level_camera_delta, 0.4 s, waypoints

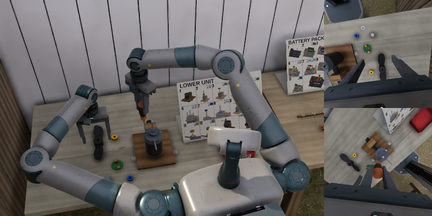R -117 1121 1137, 0 100 0, 72 0 -69, 29. L -327 1259 1100, 0 100 0, -98 0 -18, 99. Camera 2287, -2 70 71, 100 3 0

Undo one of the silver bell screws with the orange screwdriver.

R501503499500442500471 L500500500
